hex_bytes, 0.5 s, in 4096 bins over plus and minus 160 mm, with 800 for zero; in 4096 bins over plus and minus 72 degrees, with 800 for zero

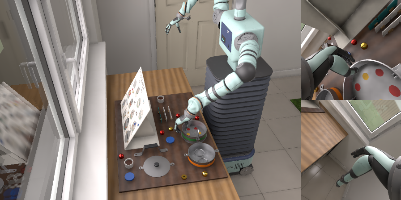R 138 895 2015, 0 100 0, -99 0 -14, 81, tips 13 -10 103, 18 89 104, 3 90 105. L 131 1091 1150, 14 99 4, 97 -15 17, 18, tips 12 -24 104, 18 -54 105, 3 -54 105. Base. Camera 1954, -3 61 80, 100 4 0

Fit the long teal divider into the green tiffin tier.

80080080080080080000080080080080080080080080080080682D6ED800800800C7A800800800800800800800800800800800800
